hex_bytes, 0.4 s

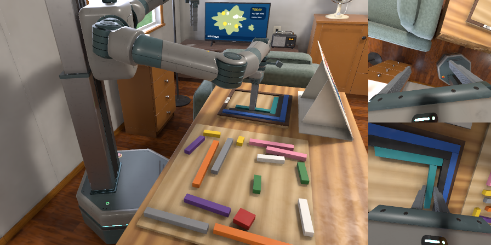R 290 560 1069, -6 99 -16, -37 -17 -91, 26. L 45 303 1571, 0 100 0, 7 0 -100, 128. Base. Camera 595, -2 51 86, 100 3 0

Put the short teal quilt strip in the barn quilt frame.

8088AF812775807801CBB7FD8017FE800800800000800800800
